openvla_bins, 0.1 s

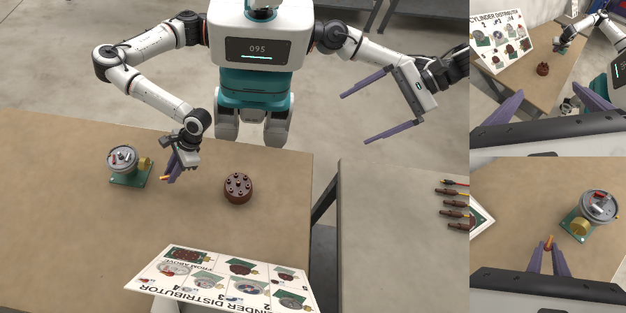R -215 66 923, -45 62 65, -43 -78 46, 21. L 328 -105 747, -76 42 51, -40 -90 14, 128. Camera 903, 0 -50 -86

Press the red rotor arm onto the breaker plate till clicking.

128 128 128 128 128 128 0 128 128 128 128 128 128 255
